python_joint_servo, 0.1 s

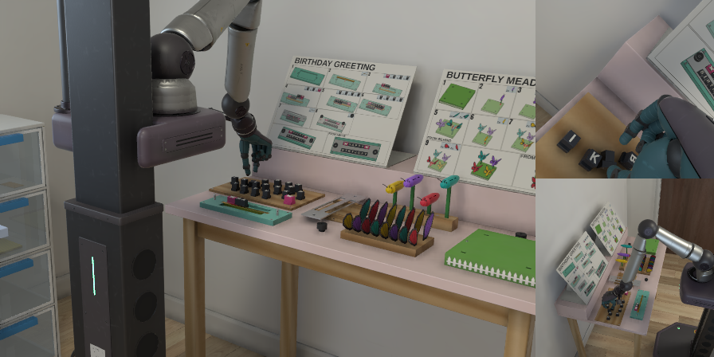R joints -6 62 16 101 39 -25 -41, 567 166 61, 0 -1 -100, 99 14 0, 15, tips 15 25 124, 15 68 126, 7 44 74, -10 40 66, -22 39 60. Torso joints 770. Base. Camera -1005 -1055 589, 77 57 -27, 60 -80 2
arm.servo_j([-0.102, 1.078, 0.283, 1.758, 0.681, -0.432, -0.716])
arm.gripper.move(0.015)
arm.move_thumb(0.015, 0.025, 0.124)
arm.move_index(0.015, 0.068, 0.126)
arm.move_middle(0.007, 0.044, 0.074)
arm.move_ring(-0.010, 0.040, 0.066)
arm.move_little(-0.022, 0.039, 0.060)
torso.move(0.770)
base.move(0.000, 0.000, 0.000)

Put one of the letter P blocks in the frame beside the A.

arm.servo_j([0.054, 1.104, 0.379, 1.752, 0.343, -0.319, -0.760])
arm.gripper.move(0.016)
arm.move_middle(0.006, 0.043, 0.074)
arm.move_ring(-0.010, 0.040, 0.065)
arm.move_little(-0.021, 0.039, 0.060)
